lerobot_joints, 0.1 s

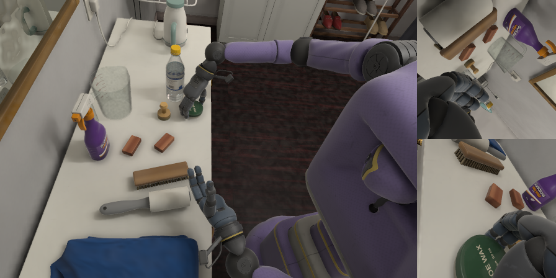R joints 8 60 -1 81 87 -59 -50, 451 -521 21, 1 -1 -100, 83 56 0, 68, tips 17 4 105, 26 87 106, 7 88 106. L joints 40 -2 -48 67 129 -36 78, 520 -153 186, 13 -66 74, -13 73 67, 83, tips 17 11 104, 26 -92 107, 7 -92 107. Torso joints 337. Camera 633 126 735, -22 -56 -80, -97 23 11
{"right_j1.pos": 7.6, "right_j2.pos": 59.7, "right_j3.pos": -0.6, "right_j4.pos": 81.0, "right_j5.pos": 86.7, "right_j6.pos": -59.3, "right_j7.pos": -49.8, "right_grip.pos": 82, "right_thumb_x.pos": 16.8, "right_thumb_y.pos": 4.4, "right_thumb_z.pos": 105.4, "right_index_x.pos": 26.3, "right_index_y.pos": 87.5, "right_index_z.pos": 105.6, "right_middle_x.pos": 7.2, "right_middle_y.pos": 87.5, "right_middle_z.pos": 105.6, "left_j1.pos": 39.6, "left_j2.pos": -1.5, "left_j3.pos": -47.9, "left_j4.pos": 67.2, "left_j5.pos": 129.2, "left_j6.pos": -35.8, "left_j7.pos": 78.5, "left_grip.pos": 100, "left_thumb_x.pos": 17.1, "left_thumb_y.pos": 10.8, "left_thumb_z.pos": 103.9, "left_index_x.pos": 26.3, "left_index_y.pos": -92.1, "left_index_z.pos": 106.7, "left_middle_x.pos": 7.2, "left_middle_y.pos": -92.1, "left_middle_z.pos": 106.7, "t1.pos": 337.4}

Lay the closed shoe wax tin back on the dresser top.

{"right_j1.pos": 7.6, "right_j2.pos": 59.5, "right_j3.pos": -0.7, "right_j4.pos": 80.9, "right_j5.pos": 86.5, "right_j6.pos": -59.2, "right_j7.pos": -49.9, "right_grip.pos": 64, "right_thumb_x.pos": 16.3, "right_thumb_y.pos": 31.2, "right_thumb_z.pos": 101.5, "right_index_x.pos": 26.3, "right_index_y.pos": 71.1, "right_index_z.pos": 106.0, "right_middle_x.pos": 7.2, "right_middle_y.pos": 71.1, "right_middle_z.pos": 106.0, "left_j1.pos": 39.6, "left_j2.pos": -1.5, "left_j3.pos": -47.9, "left_j4.pos": 67.2, "left_j5.pos": 129.2, "left_j6.pos": -35.8, "left_j7.pos": 78.5, "left_grip.pos": 100, "left_thumb_x.pos": 17.0, "left_thumb_y.pos": 11.2, "left_thumb_z.pos": 104.0, "left_index_x.pos": 26.3, "left_index_y.pos": -91.8, "left_index_z.pos": 106.5, "left_middle_x.pos": 7.2, "left_middle_y.pos": -92.5, "left_middle_z.pos": 106.7, "t1.pos": 337.4}
